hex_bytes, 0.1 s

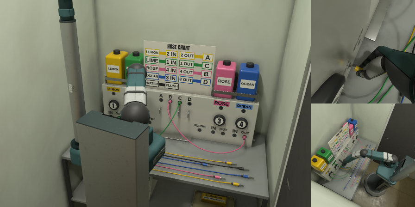R -116 997 1692, -50 65 56, 65 72 -25, 3, tips 15 33 125, 16 57 126, 7 45 62. Base. Camera 1072, 0 45 89, 100 -1 0

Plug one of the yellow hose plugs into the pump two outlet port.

800800800800800800FFF800800800800800800800800800800800800
